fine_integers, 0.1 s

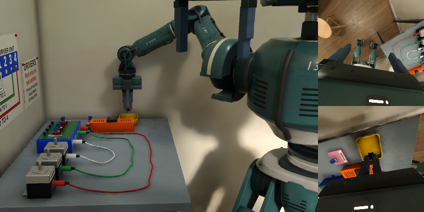R 21 -683 73, -1 0 -100, -72 69 0, 10. L 447 4 382, 0 0 -100, 0 -100 0, 110. Base. Camera 923 340 438, -70 -66 -26, -69 73 0
2054,-68309,7295,12343,-28811,-34,975,44696,388,38247,31412,4,4,11000,0,0,0

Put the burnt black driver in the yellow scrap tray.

2019,-68344,6890,12336,-28814,-39,0,44695,385,38245,31413,3,3,11000,7,-8,1
